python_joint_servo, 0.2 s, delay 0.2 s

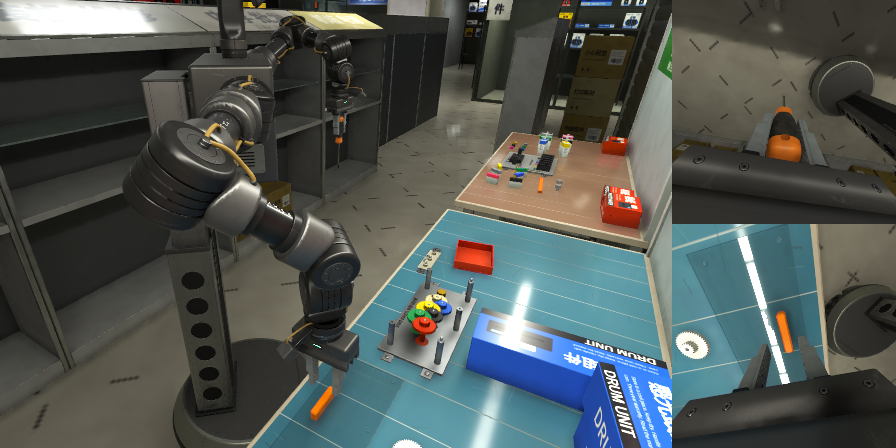R joints 76 106 -115 118 -53 -14 -131, 177 -588 68, 0 -1 -100, -75 67 -1, 40. L joints 129 57 -125 130 -77 15 115, 400 379 290, 0 0 -100, -69 -72 0, 33. Torso joints 803. Base. Camera 83 -1112 661, 18 87 -45, 98 -20 2
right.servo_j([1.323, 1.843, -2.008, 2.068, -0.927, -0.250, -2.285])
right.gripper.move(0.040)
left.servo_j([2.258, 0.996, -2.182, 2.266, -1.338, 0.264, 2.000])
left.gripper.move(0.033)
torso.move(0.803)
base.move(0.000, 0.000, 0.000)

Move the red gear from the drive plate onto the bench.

right.servo_j([1.333, 1.705, -1.832, 2.131, -1.127, -0.235, -2.044])
left.servo_j([2.258, 0.995, -2.181, 2.265, -1.338, 0.264, 1.999])
left.gripper.move(0.001)
